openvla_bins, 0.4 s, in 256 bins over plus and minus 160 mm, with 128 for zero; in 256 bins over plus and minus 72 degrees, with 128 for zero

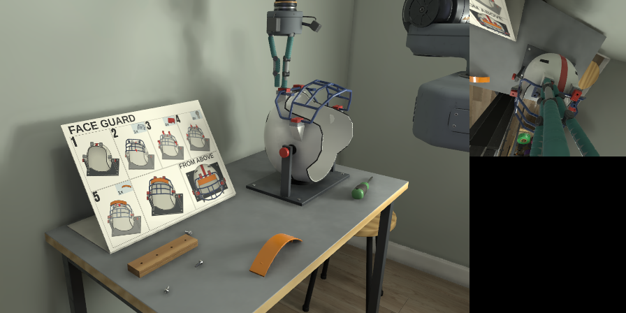R 139 -217 1160, -1 95 31, -40 -29 87, 12. Camera 472, 0 -95 -31

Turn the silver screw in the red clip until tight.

128 128 128 128 71 109 14
